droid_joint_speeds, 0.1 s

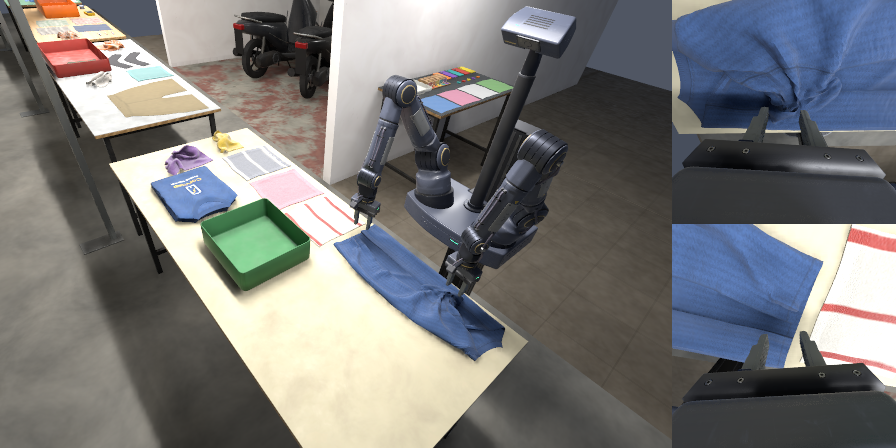R joints -8 35 -21 124 -22 21 -7, 362 -250 91, 0 0 -100, 31 -95 0, 44. L joints -21 37 -22 132 -27 16 23, 327 187 91, 0 0 -100, -10 -99 0, 44. Torso joints 585. Base. Camera 1233 513 1045, -53 -55 -64, -76 64 8

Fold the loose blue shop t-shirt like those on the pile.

[0.10, 0.05, 0.14, -0.06, -0.16, 0.06, -0.35, 0.60, 0.11, 0.01, 0.08, 0.05, -0.31, -0.06, -0.42, 0.60, 0.000, 0.000, 0.000, 0.00]
